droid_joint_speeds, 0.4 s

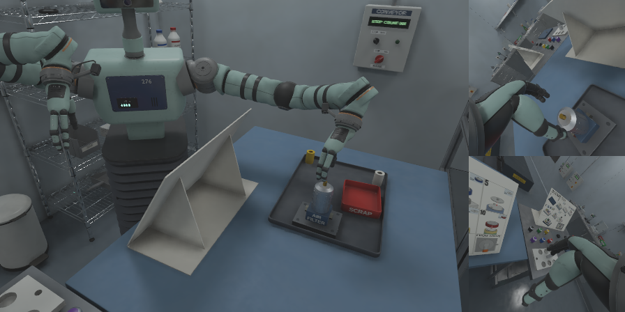R joints 111 66 -71 119 -133 104 -134, 473 -119 1133, 0 0 -100, 100 0 0, 81, tips 13 -10 103, 18 89 104, 3 89 105. L joints 56 71 -14 56 129 -108 -18, 557 497 1031, 0 0 -100, -70 71 0, 64, tips 13 -1 105, 20 -78 106, 5 -78 106. Torso joints 230. Base. Camera 1164 127 1454, -85 17 -50, 19 98 2

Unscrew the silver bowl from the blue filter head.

[0.00, 0.00, 0.00, 0.00, 0.00, 0.00, 0.00, 0.00, 0.000, 0.000, 0.000, 0.000, 0.000, 0.000, 0.000, 0.000, 0.000, -0.06, -0.18, 0.03, -0.26, 0.02, -0.10, -0.47, 0.36, 0.001, -0.021, 0.000, 0.000, 0.012, 0.000, 0.000, 0.014, -0.001, 0.000, 0.000, 0.000, 0.000]
